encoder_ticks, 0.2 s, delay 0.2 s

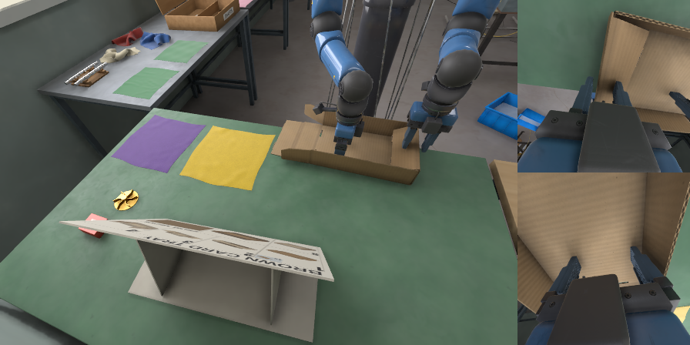R joints -22 7 86 0 -93 -65, 447 -67 15, 0 0 -100, 100 -5 0, 94. L joints -14 0 102 0 -103 11, 425 129 64, 0 0 -100, -5 -100 0, 39. Torso joints 751. Base. Camera 1029 -94 578, -59 -27 -76, -32 94 -9
1798,2125,3026,2048,992,1307,94,1892,2054,3210,2052,879,2175,39,751,0,0,2048

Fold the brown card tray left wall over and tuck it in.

1798,2127,3000,2048,1014,1307,94,1890,2059,3174,2046,905,2176,33,750,0,0,2048
